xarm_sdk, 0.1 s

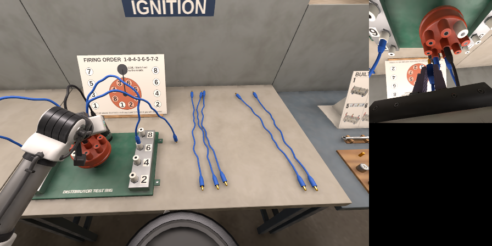R 625 294 203, 61 22 -76, -34 94 0, 15. Base. Head -2 47. Camera 250 -2 632, 68 -2 -73, -3 -100 0
arm.set_servo_cartesian([624.9, 294.3, 203.3, 179.9, 40.2, -160.0])
arm.set_gripper_position(115)
base.move(0.0, 0.0, 0.0)
head.move(-1.7, 47.0)

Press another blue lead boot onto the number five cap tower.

arm.set_servo_cartesian([634.7, 296.8, 190.4, 180.3, 40.3, -159.5])
arm.set_gripper_position(1)
